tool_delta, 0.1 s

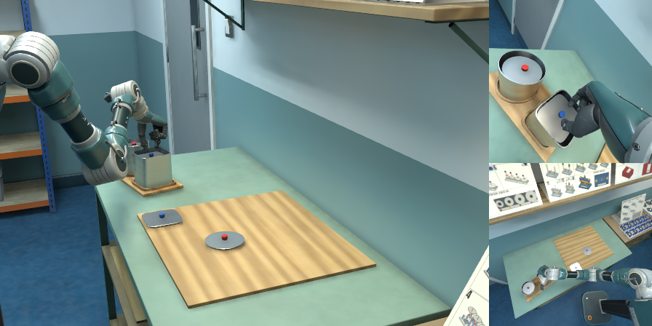R -315 547 1837, -1 100 2, 60 -1 80, 16, tips 15 25 124, 15 69 125, 6 43 73, -10 41 65, -22 40 59. Base. Camera 1510, -1 32 95, 100 2 0

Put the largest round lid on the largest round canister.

R479490492500500501500t500500500i499500500m500500500r500499501l501500501 B500500500
